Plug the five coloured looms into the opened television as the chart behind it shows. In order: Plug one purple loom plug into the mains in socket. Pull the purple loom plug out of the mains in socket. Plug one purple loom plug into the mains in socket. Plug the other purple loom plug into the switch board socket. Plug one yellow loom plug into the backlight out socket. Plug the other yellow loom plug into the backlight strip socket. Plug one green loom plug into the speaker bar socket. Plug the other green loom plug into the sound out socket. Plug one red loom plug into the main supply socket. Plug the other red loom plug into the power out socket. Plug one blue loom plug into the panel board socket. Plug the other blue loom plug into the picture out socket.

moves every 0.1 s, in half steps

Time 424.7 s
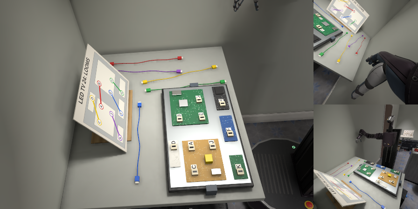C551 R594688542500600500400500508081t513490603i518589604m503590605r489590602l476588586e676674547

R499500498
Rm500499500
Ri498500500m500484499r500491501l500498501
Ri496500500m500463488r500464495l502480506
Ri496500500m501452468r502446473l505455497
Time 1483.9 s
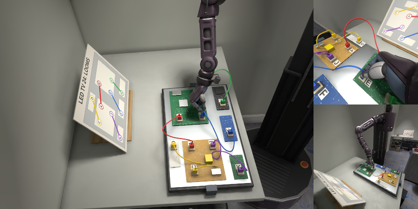C551 R533733428535585461408525471000t512535606i514545606m505538553r492536547l482535542e544636490

hold
hold
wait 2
R502500501
R502502501
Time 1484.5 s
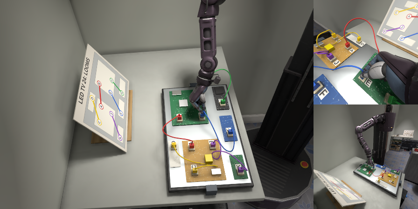C551 R533734428535585461408525471000t512535606i514545606m505538553r492536547l482535542e544636490

R502504499e497502491
Re495498490
R501502498
R501504498
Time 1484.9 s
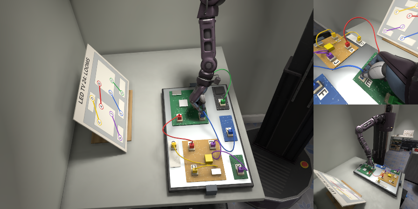C551 R533734428535585461408525471000t512535606i514545606m505538553r492536547l482535542e544636488

hold
R502504499t501518494i503482493
Rt502519493i504480492e498500493
Rt502521492i504478491
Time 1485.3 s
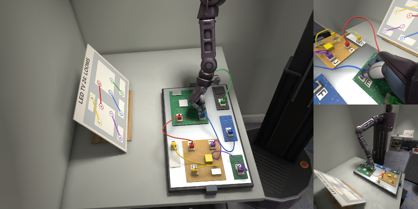C551 R533735428535585461408525471000t512534606i514545606m505538553r492536547l482535542e543636488

Rt502524490i504477489
hold
hold
hold
hold
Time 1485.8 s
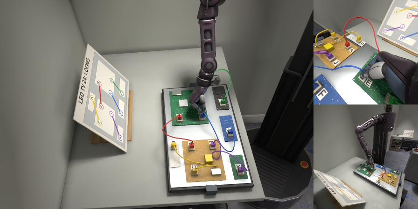C551 R533735428535585461408525471000t512534606i514545606m505538553r492536547l482535542e543636487

R504502499501506502500
R506502500500510506500
R506502500501510511500
R506502500501510511500
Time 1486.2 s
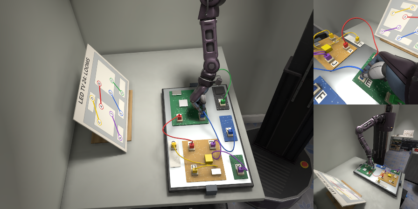C551 R533735428530586459405521476000t512534606i514545606m505538553r492536547l482535542e544636488

R506502500502512509500
R504502499502512509500
R504502499501512511500
R504502499501512511500
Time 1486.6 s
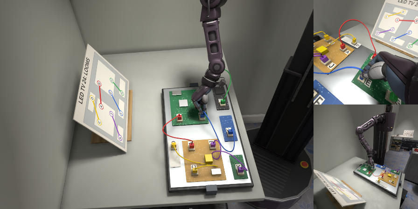C551 R533735428520588458402515484000t512534606i514545606m505538553r492536547l482535542e544638487

R506502500501510511500
R504502499502510509500
hold
R502502499501504502500
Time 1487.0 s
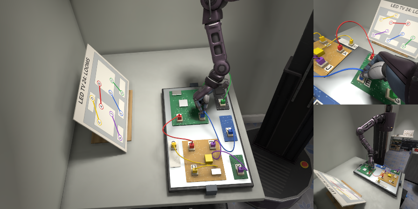C551 R534735429512590457401509490000t513535606i514544606m505538553r492536547l482535542e545639487

hold
hold
hold
R502504499
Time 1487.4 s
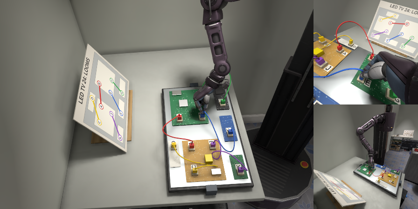C551 R534735429512590457401509491000t513535606i514544606m505538553r492536547l482535542e545640487

R502506499
hold
R502508501
hold
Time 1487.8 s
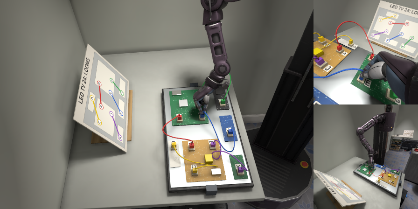C551 R533735429511590457401508491000t513535606i514544606m505538553r492536547l482535542e545640487

R504508499
hold
hold
hold
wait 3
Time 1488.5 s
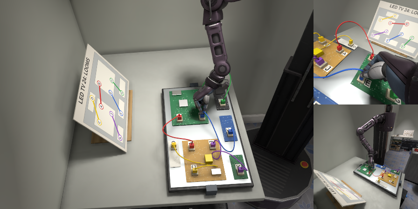C551 R534735428511590457401508491000t513535606i514544606m505538553r492536547l482535542e545640487

R506508500
R508508500
hold
R508508500
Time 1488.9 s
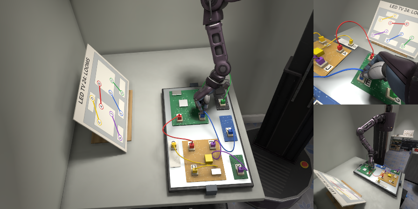C551 R534735429511590457401508491000t513535606i514544606m505538553r492536547l482535542e545640487

hold
R506508500
hold
hold
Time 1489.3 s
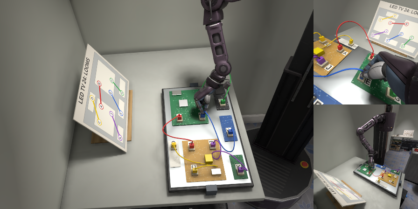C551 R534735429511590457401508491000t513535606i514544606m505538553r492536547l482535542e545640487

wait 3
R504510499
R504512499
R504514499
Rt502523491
R504516501
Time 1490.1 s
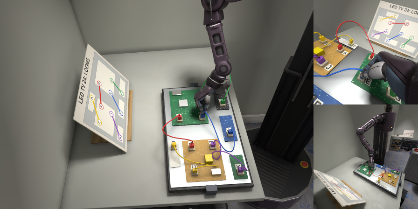C551 R535735429511590457401508491000t513535606i514544606m505538553r492536547l482535542e545640487

hold
hold
hold
hold
hold
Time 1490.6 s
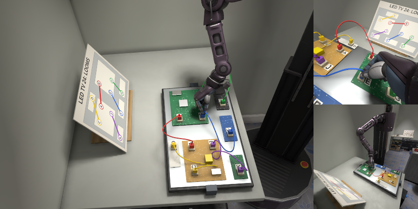C551 R534736429511590457401508491000t513535606i514544606m505538553r492536547l482535542e545641487

R503514497
R503516497
R502518499
R502518499
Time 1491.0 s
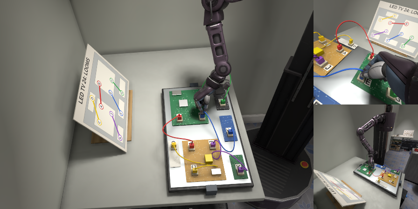C551 R534736429511590457401508491000t513535606i514545606m505538553r492536547l482535542e545641487

R502520499
hold
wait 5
R505510497
R503508497
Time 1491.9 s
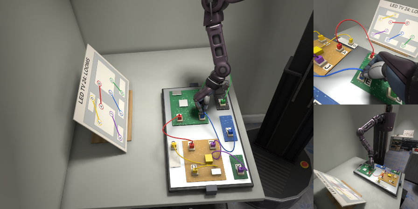C551 R534737429511590457401508491000t513535606i514545606m505538553r492536547l482535542e546641486

R503502497
R502498499
R501496498
R501494498
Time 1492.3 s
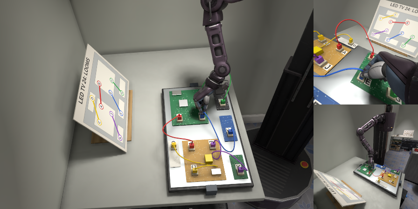C551 R534736429512590457401509491000t513535606i514545606m505538553r492536547l482535542e545641487

Rt501517494i503482493
Rt501512496i502487495
Rt501514495i503485494
Rt501517494i503483493
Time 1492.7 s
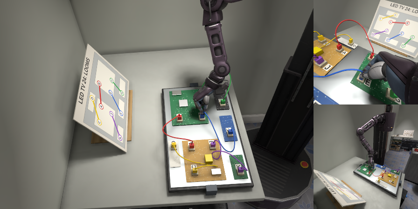C551 R534736429512590458401509491000t512533606i514543605m505538553r492536547l482535542e545640487

Rt502520493i504483493
Rt502522492i504481492
Rt502523491i504479490
Rt502524491i504478490
hold
Rt502521492i504481491r500500501l500500501
Rt501509496i501492496m500499504r500498502l501499502
Rt500495498i499505499m500499507r500498505l500499504
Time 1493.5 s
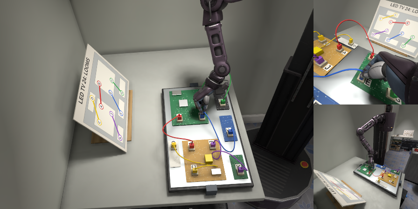C551 R534736429512590457401509491000t512534606i514544606m505538554r492535548l482535543e545641487

Rt500490499i499510500m500500506r500498507l500499504
R502496499t501489499i499511500m500501504l500499503
Ri499508500m500500502r500500504
Rt500497500i500503500l500500501
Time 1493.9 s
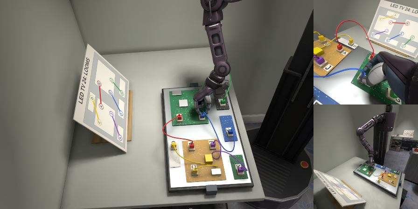C551 R534736428512590457401509491009t513524604i513554605m505538560r492533554l482533547e545640487

Rm500500501l500500501
Ri500499500m500500501l500500501
Rt500501500l500500502
hold
Rm500499501
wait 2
R502496501t500488500i500512500
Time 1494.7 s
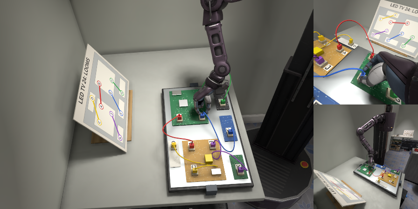C551 R534736429512590457401509491009t513524605i513555605m505536562r492534555l482533550e545640487

R501492502t500482500i500518500
R500482506i500516500
R499472510
R500454508499498502500
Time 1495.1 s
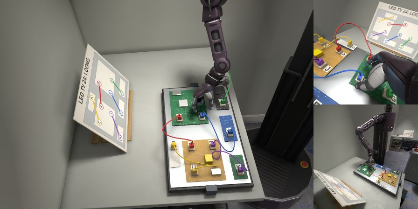C551 R534731430512590457401509491034t513507605i513572605m505536562r492534555l482533550e544637489

R500438506499494504500
R502420499498488508500
R502408492497484510500
R505400485496480513500
